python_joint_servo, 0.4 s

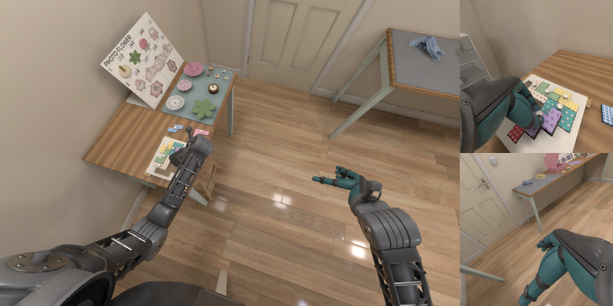R joints -10 44 -2 141 25 -79 107, 451 -247 1047, 40 60 -69, 60 -74 -30, 96, tips 15 -12 123, 21 106 124, 4 106 125, -13 107 122. L joints 4 1 -8 93 -38 -113 151, 432 344 826, 33 34 -88, 79 -61 7, 4, tips 15 -33 125, 16 -58 125, 7 -45 67, -10 -41 60. Torso joints 596. Base. Camera 215 17 1575, 37 12 -92, 30 -95 0
right.servo_j([-0.179, 0.759, -0.031, 2.461, 0.435, -1.382, 1.859])
right.gripper.move(0.096)
right.move_thumb(0.015, -0.012, 0.123)
right.move_index(0.021, 0.106, 0.124)
right.move_middle(0.004, 0.106, 0.125)
right.move_ring(-0.013, 0.107, 0.122)
left.servo_j([0.070, 0.026, -0.141, 1.622, -0.671, -1.964, 2.629])
left.gripper.move(0.004)
left.move_thumb(0.015, -0.033, 0.125)
left.move_index(0.016, -0.058, 0.125)
left.move_middle(0.007, -0.045, 0.067)
left.move_ring(-0.010, -0.041, 0.060)
torso.move(0.596)
base.move(0.000, 0.000, 0.000)

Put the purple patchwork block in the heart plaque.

left.servo_j([0.069, 0.022, -0.122, 1.615, -0.648, -1.947, 2.624])
left.gripper.move(0.000)
left.move_thumb(0.016, -0.038, 0.124)
left.move_index(0.016, -0.053, 0.124)
left.move_middle(0.007, -0.044, 0.067)
